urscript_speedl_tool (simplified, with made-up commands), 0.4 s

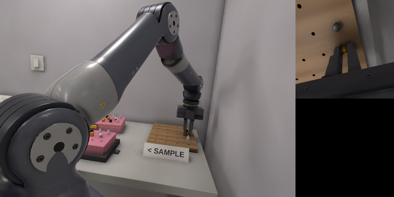R 198 283 702, 0 100 1, 99 0 -17, 12. Base. Camera 1174, 1 19 98, 100 -6 0

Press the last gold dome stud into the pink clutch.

speedl(in_tool([-0.005, -0.009, -0.100, 0.00, 0.00, 0.00]), a=5)
rq_move(254)
set_base([0.000, 0.000, 0.000])
